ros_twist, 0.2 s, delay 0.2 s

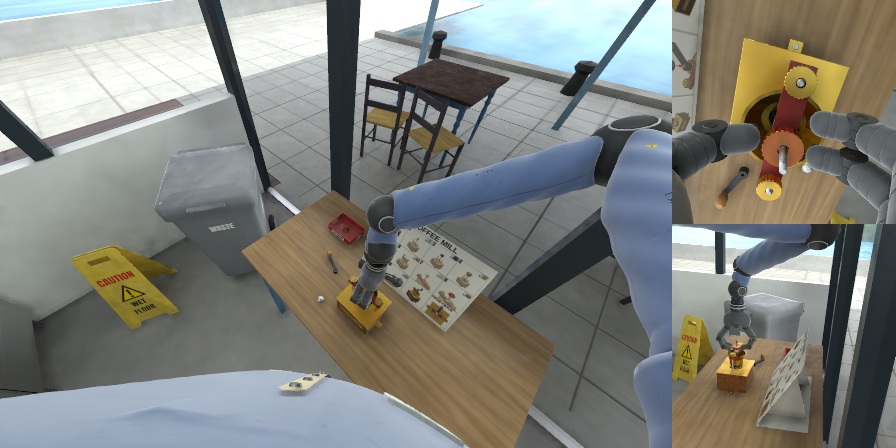R 489 13 178, -1 1 -100, -95 31 1, 38, tips 0 -31 159, 15 30 160, -15 30 160. Camera 131 18 946, 61 19 -77, 29 -96 0

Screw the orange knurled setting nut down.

twist: {linear: {x: 0.000, y: 0.002, z: 0.002}, angular: {x: 0.00, y: -0.02, z: 1.82}}
gripper: {position: 0.038}
thumb: {thumb_x: 0.000, thumb_y: 0.000, thumb_z: 0.000}
index: {index_x: 0.000, index_y: 0.000, index_z: 0.000}
middle: {middle_x: 0.000, middle_y: 0.000, middle_z: 0.000}
